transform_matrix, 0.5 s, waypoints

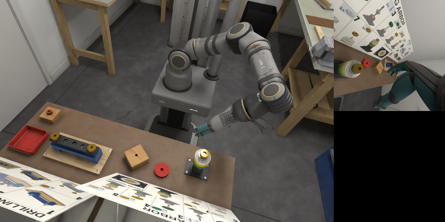R 419 166 221, -35 -32 -88, 68 -74 0, 69, tips 12 -2 104, 20 80 105, 6 80 105. Base. Camera 826 100 740, -63 -11 -77, -27 96 9
matrix: 0.649 0.677 -0.347 0.419 0.597 -0.736 -0.319 0.166 -0.471 0.000 -0.882 0.221; gripper: 0.069; thumb: 0.012 -0.002 0.104; index: 0.020 0.080 0.105; middle: 0.006 0.080 0.105
base: 0.000 0.000 0.000

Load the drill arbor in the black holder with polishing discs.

matrix: 0.659 0.677 -0.329 0.416 0.607 -0.736 -0.300 0.165 -0.445 -0.002 -0.895 0.226; thumb: 0.012 -0.001 0.104
